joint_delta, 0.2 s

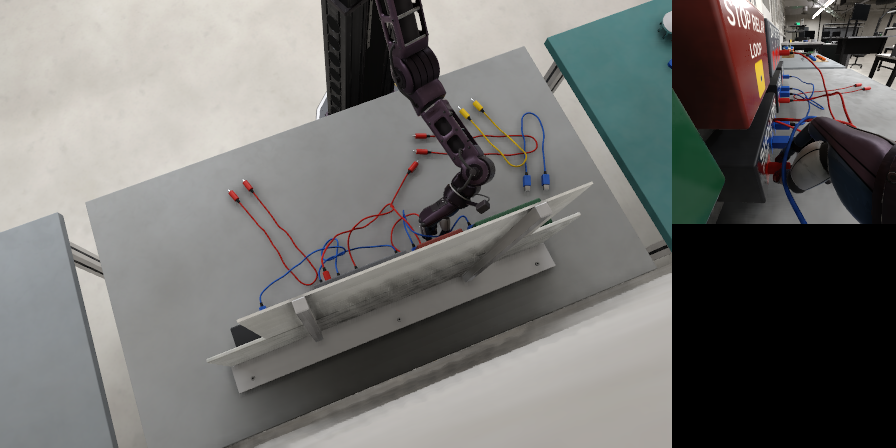R joints 32 9 6 51 -48 -75 143, 552 -407 901, 53 -38 -76, -61 -80 -3, 1, tips 7 29 104, 14 47 107, 6 38 52, -9 36 47, -18 35 42. Torso joints 822. Base. Camera 645 -772 2058, -23 19 -95, 67 74 -2

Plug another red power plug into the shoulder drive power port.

R497499500506500497498499t509528488i506470484m500500500r500500500l500500500 B500500500
